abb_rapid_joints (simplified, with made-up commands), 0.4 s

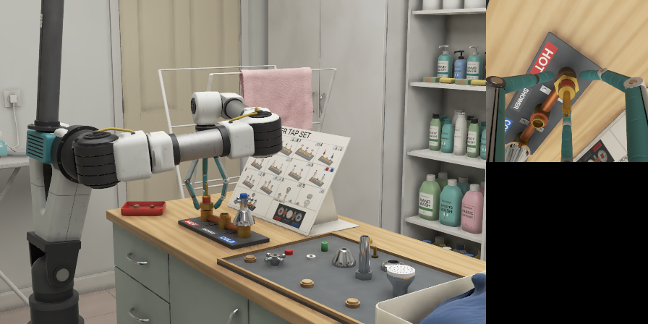R joints 102 21 -86 94 -84 96 -107, 491 34 944, 0 0 -100, 100 1 0, 47, tips 0 -30 200, 26 15 200, -25 15 199. Torso joints 273. Base. Camera -575 -1607 1430, 58 79 -18, 81 -59 -1
MoveAbsJ [101.5,21.4,-86.0,94.3,-84.4,95.6,-107.2], v10, fine, tool0;
g_MoveTo 46.8;
Set_thumb [0.0,-30.2,199.7];
Set_index [26.0,14.9,199.7];
Set_middle [-25.4,14.6,199.3];
Set_torso [272.6];
Set_base [0.0,0.0,0.0];

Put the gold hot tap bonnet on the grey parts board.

MoveAbsJ [103.7,21.6,-88.5,94.5,-82.7,93.4,-42.1], v30, fine, tool0;
g_MoveTo 47.0;
Set_thumb [0.0,-30.5,199.7];
Set_index [26.1,15.0,199.6];
Set_middle [-25.4,14.4,199.2];
Set_torso [271.7];
Set_base [0.1,0.0,0.0];
